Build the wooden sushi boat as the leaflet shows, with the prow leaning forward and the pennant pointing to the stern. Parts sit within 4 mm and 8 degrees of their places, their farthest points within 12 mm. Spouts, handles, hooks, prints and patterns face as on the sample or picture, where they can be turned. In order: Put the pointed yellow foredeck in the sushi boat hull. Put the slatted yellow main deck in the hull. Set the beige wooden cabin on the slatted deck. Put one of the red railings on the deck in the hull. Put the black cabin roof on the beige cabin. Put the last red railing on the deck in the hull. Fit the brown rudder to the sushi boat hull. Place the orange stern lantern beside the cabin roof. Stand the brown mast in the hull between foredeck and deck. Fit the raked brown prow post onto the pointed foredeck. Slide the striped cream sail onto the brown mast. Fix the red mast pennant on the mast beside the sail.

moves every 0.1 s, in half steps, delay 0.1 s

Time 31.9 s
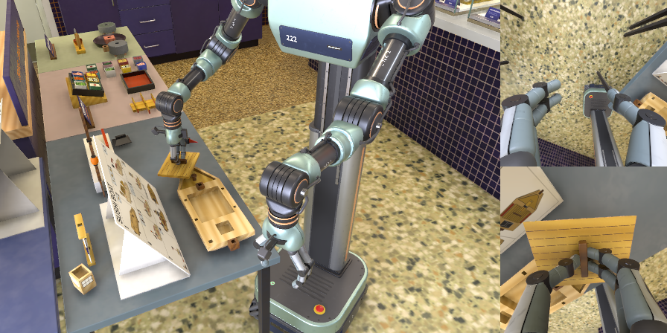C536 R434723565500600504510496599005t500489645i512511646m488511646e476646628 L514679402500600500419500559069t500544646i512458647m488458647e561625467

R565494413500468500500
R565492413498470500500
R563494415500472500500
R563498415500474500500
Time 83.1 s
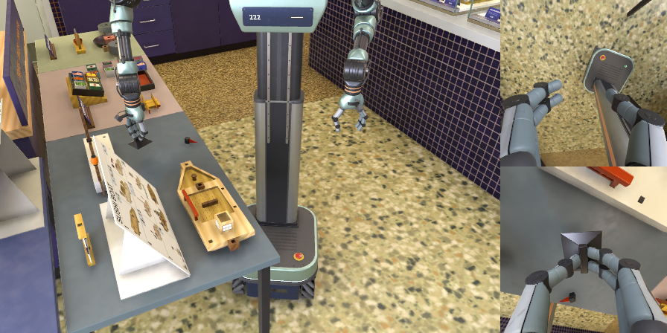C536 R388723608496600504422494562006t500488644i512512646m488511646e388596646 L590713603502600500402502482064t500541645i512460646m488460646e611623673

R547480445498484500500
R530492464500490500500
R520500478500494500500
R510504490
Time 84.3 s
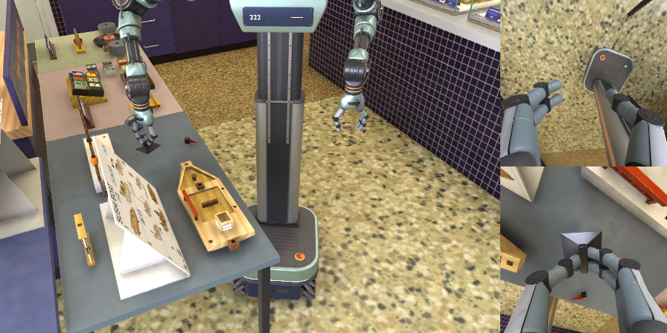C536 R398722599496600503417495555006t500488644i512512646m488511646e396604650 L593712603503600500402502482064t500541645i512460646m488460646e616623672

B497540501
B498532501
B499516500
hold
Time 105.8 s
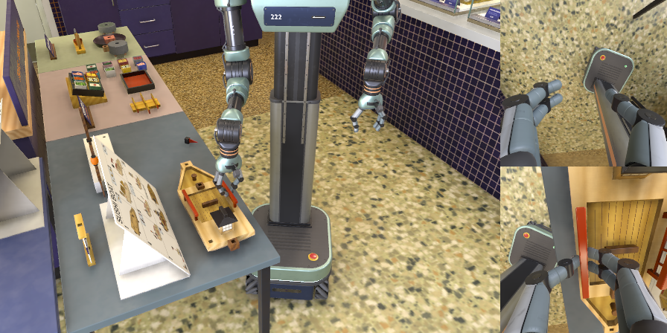C536 R477733535493600496410492457005t500488644i512510646m488510646e487660614 L607713602502600500402501482064t500541645i512460646m488460646e628623672

hold
R498500500t500519491m500483493
R499488496t500512495i500489496m500489496
Rt500504498i500496499m500497499
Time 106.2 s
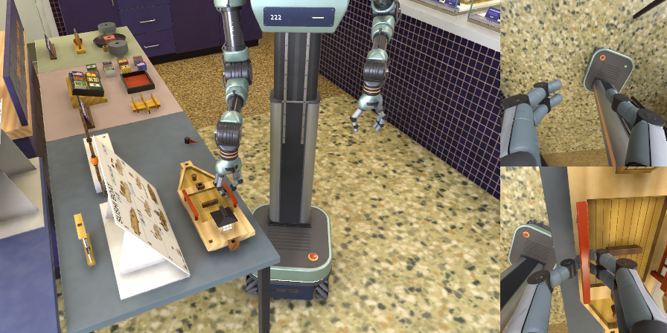C536 R477734535493600497410493457000t500493643i512506644m488506644e487660614 L607713602502600500402502482064t500541645i512460646m488460646e628623672

Rt500499500i500501500m500501500
R500494500t500498499i500502499m500502499
Rt500497499i500503499m500503499
Rt500497499i500503499m500504499
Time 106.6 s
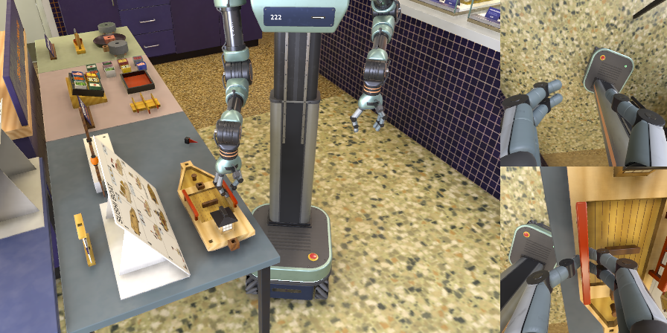C536 R477733535493600497410493457002t500489644i512509645m488508645e487660614 L607713602502600500402502482064t500541645i512460646m488460646e628623672

Rt500491501i500509500m500510501
Rt500489502i500511501m500512502
Rm500509502
Rt500496501i500504501m500504501
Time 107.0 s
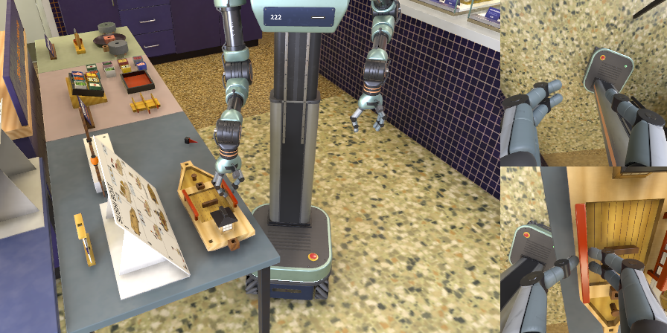C536 R477733535493600497410493457020t500480644i512518645m488518645e487660614 L607713602502600500402502482064t500541645i512460646m488460646e628623672

Rt500500501i500501501m500501501
hold
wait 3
R498494502502500498500
R498486502501500496500
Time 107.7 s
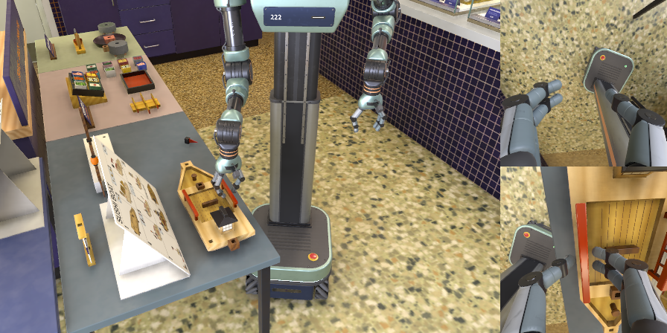C536 R477733535493600497410493457024t500479646i512520647m488521647e487660614 L607713602502600500402502482064t500541645i512460646m488460646e628623672

R497472505503500493500
R494464509504500491500t500505500i500496500m500496500
R489468518504500491500i500495500m500495500
R486476525t500505500i500495500m500495500
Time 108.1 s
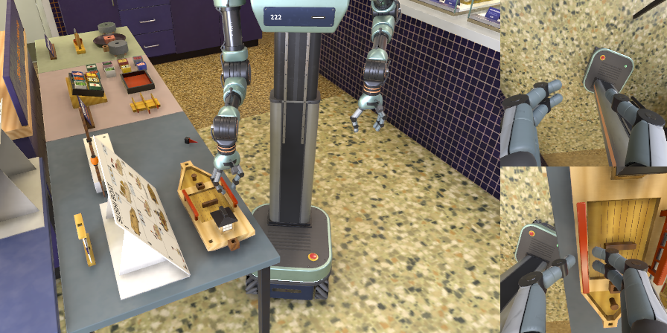C536 R476727536499600499410498457021t500481646i512519647m488519647e484660616 L607713602502600500402502482064t500541645i512460646m488460646e628623672

R488486525t500505500i500495500m500495500
R491492518t500505500i500495500m500495500
R496498511t500505500i500495500m500495500
Rt500505500i500495500m500495500
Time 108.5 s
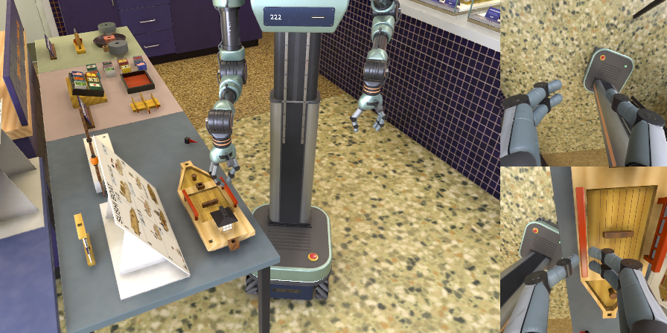C536 R474725541500600500410500457009t500487646i512513647m488513647e482660619 L607713602502600500402502482064t500541645i512460646m488460646e628623672

Rt500505500i500495500m500495500
Rt500505500i500495500m500495500
Rt500504500i500495500m500494500
Rt500503499i500497499m500497499
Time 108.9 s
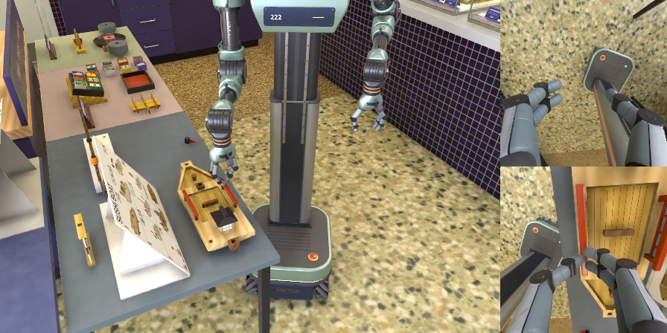C536 R474725541500600500410500457000t500493646i512508647m488508647e482660619 L607713602502600500402502482064t500541645i512460646m488460646e628623672

Rt500511495i500491496m500491496
R500500502t500519490i500485493m500485493
R500504502t500523486i500482491m500482491
R500508502t500515491i500488494m500488494
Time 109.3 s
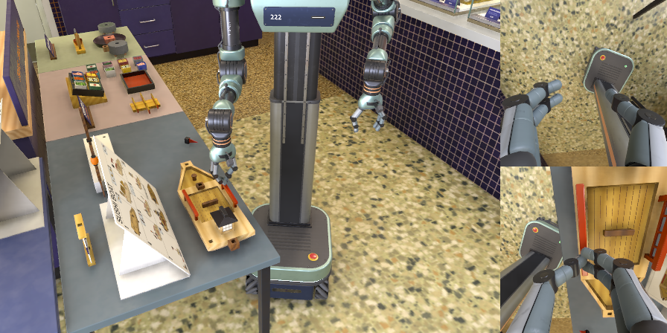C536 R474725541500600500410500457000t500498644i512503645m488503645e482660619 L607713602502600500402502482064t500541645i512460646m488460646e628623672

R500510502t500508496i500494497m500494497
R498510502t500501500i500499500m500499500
R498510502t500499500i500501500m500501500
R498510502t500499500i500501500m500501500
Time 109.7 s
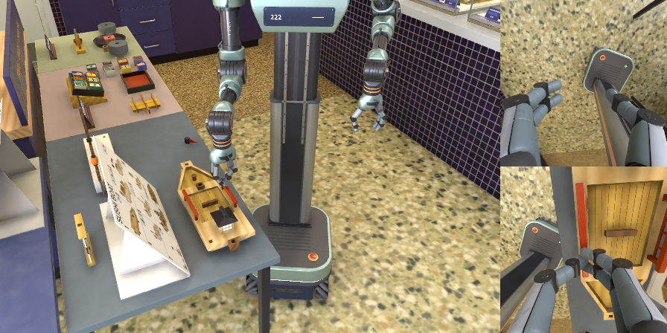C536 R474727541500600500410500457000t500497644i512504646m488504646e482660619 L607713602502600500402502482064t500541645i512460646m488460646e628623672

R500510502
R500514502t500508495i500494497m500494497
R498516502t500516491i500487494m500487494
R499520504t500520488i500484492m500484492
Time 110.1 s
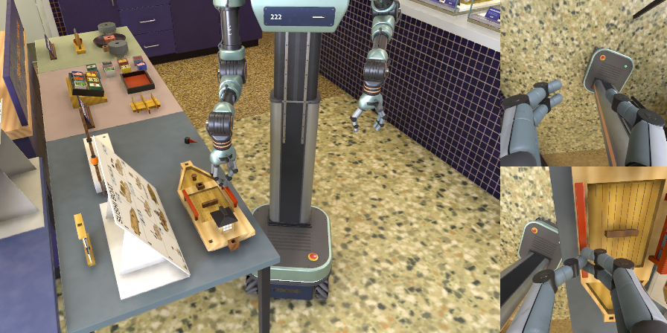C536 R474728541500600500410500457000t500498643i512504645m488504645e482660619 L607713603502600500402501482064t500541645i512460646m488460646e628623672

R501524504
R501528506i500485493m500485493
R501532506
R501534508
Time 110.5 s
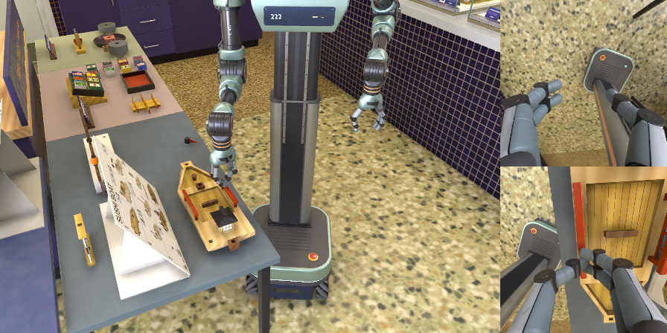C536 R474728541499600499410499457000t500500642i512502644m488502644e482660619 L607713603502600500402501482064t500541645i512460646m488460646e628623672

R501536508
hold
R497502494500500500500
hold
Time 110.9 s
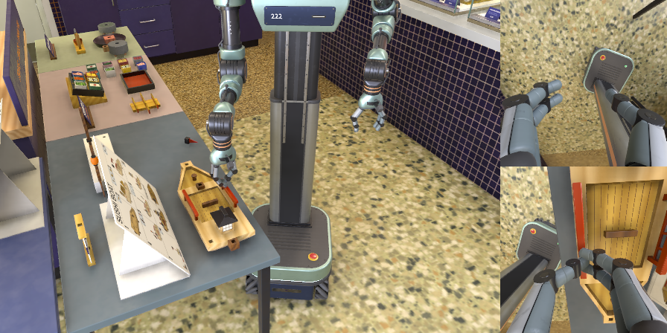C536 R474728541499600499410499457000t500500642i512502644m488502644e482660619 L608713603501600500402501482064t500541645i512460646m488460646e628623672

L497498496
hold
hold
hold
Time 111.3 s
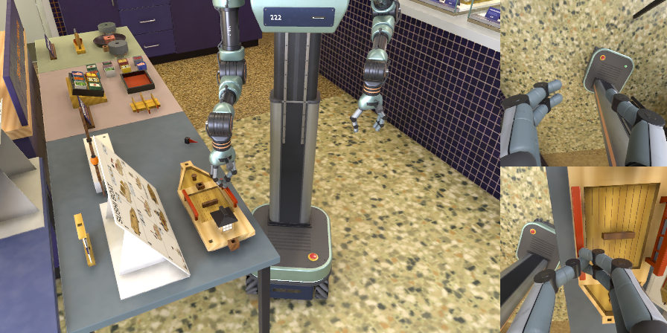C536 R473728540499600498410498457000t500500642i512501644m488501644e482660619 L607713602502600500402502482064t500541645i512460646m488460646e628623672

R498496502
R498486502
R498472500500498500500
R500462500500494500500
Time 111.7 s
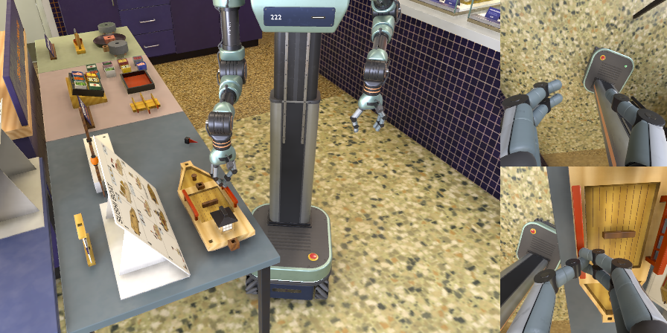C536 R473726540499600499410498457000t500500642i512501645m488501644e482660619 L607713602502600500402502482064t500541645i512460646m488460646e628623672

R498458502502478500500
R495458507502460500500t500517490
R490460512502448498500t500508495i500495497m500495497
R485464517502444498500t500489501i500511501m500511501
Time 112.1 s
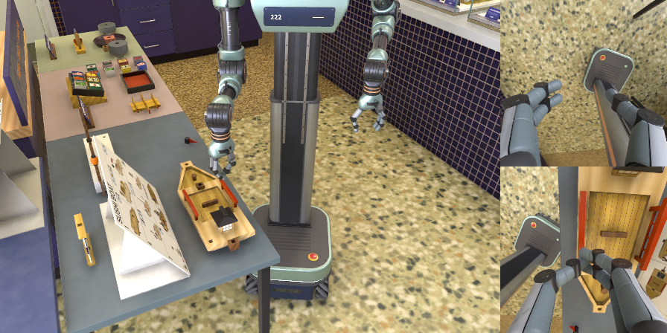C536 R473718541499600499420499440000t500500643i512502645m488502645e481660620 L607713602502600500402502482064t500541645i512460646m488460646e628623672

R478468524502442500500t500477503i500518502m500518502
R473472531500442500500
R474480533500444500500t500481502i500517501m500517501
R476488533502448500500
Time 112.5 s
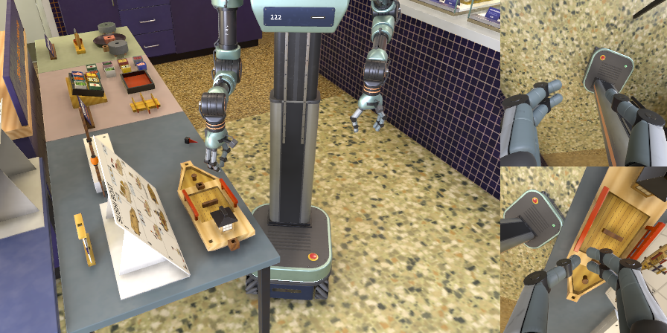C536 R468711546500600499451500413020t500480645i512517646m488517646e474660626 L607713602502600500402502482064t500541645i512460646m488460646e628623672

R480498524502452500500i500507500m500507500
R485504517502452500500
R492508510500462500500
R497510505500474500500
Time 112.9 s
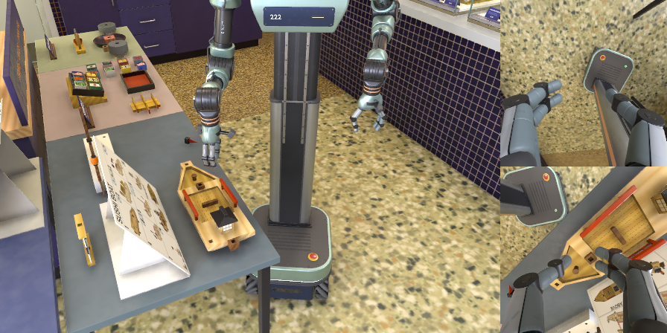C536 R465711551501600501484501401035t500473645i512525646m488525646e470660629 L607713602502600500402502482064t500541645i512460646m488460646e628623672

R498506502500488500500
hold
hold
hold
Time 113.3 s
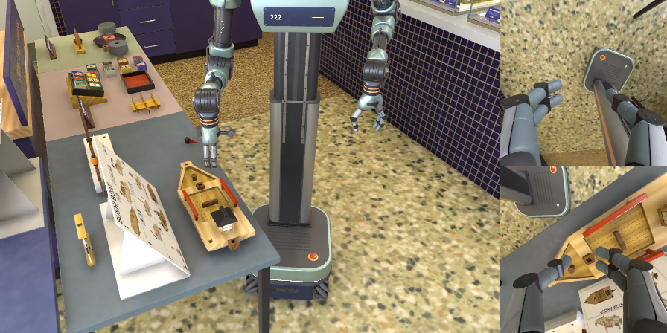C536 R464712551500600500492501400035t500473645i512525646m488525646e469659629 L607713602502600500402502482064t500541645i512460646m488460646e628623672

B500500498
B501499494
B503498487
B504497480
B505496473
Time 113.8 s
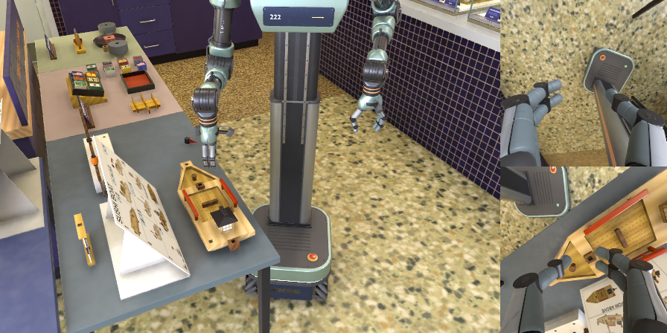C536 R462712552500600500489500401035t500473645i512525646m488525646e469659631 L606713600502600500401501485064t500541645i512460646m488460646e628623668

B506495466
B508495460
B509494453
B510493447
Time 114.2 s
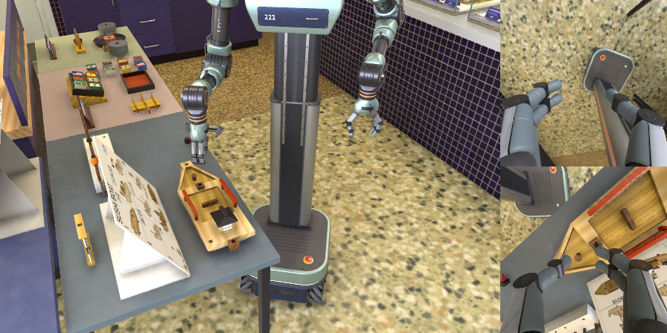C536 R451712558501600500479500402035t500473645i512525646m488525646e466659636 L600713591502600500400502495064t500541645i512460646m488460646e629623655

B511491441
B512491436
B513490432
B514490427
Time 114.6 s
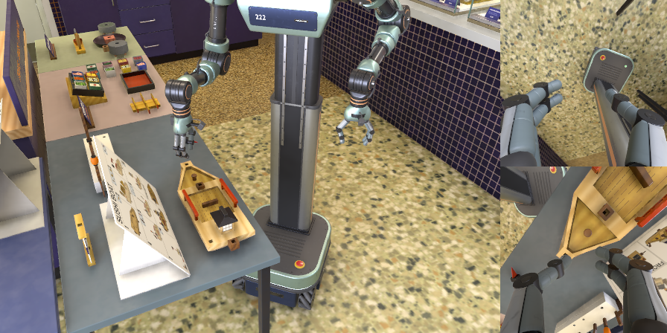C536 R436712571501600500463501407035t500473645i512525646m488525646e463659646 L587713577502600499401502512064t500541645i512460646m488460646e627623635

B514489422
B515488419
B515488418
B516487414
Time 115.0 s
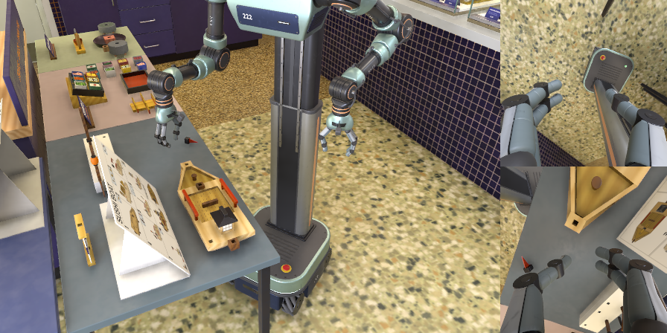C536 R419712591501600500443501418035t500473645i512525646m488525646e462659658 L568713563501600499406502534064t500541645i512460646m488460646e619623610

B516487412
B516487413
B516487412
B516487412
